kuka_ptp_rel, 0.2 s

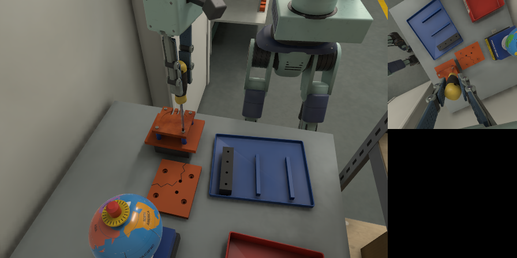R joints 68 44 53 79 -35 73 -86, 486 -339 263, 1 0 -100, 95 -30 1, 32. Torso joints 396. Base. Camera 902 -241 589, -65 -12 -75, -15 99 -3

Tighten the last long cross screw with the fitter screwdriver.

PTP_REL {A1 -2.88, A2 -1.75, A3 -5.34, A4 -0.56, A5 3.80, A6 -1.37, A7 20.05}
GRIP(23.0)
